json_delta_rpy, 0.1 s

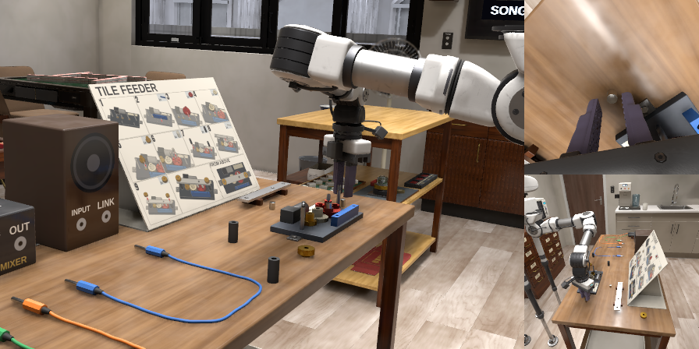R 592 -383 38, 0 1 -100, -82 57 1, 25. Base. Camera 275 961 373, 35 -91 -22, -93 -37 5

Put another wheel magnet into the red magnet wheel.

{"arm": {"position": {"x": -0.1, "y": 0.0, "z": -4.9}}}
